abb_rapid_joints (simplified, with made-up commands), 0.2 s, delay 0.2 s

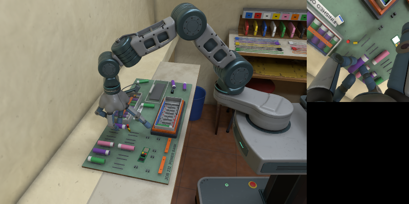R joints 36 -48 36 85 0 58 -65, 634 -6 75, 1 0 -100, 23 97 0, 13, tips 0 -16 156, 126 0 136, 0 16 158, -20 0 125. Torso joints 562. Base. Camera 458 687 686, 4 -81 -59, -100 -2 -3
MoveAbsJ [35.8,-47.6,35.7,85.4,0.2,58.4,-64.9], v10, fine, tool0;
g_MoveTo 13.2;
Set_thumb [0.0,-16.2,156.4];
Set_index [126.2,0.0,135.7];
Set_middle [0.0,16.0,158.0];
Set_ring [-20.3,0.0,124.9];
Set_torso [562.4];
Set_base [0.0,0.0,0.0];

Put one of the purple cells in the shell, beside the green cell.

MoveAbsJ [47.8,-62.4,20.2,106.1,0.0,53.5,-62.0], v500, fine, tool0;
g_MoveTo 0.0;
Set_thumb [0.0,-12.2,154.5];
Set_index [126.1,0.0,135.9];
Set_middle [0.0,8.7,154.4];
Set_ring [-20.3,0.0,125.2];
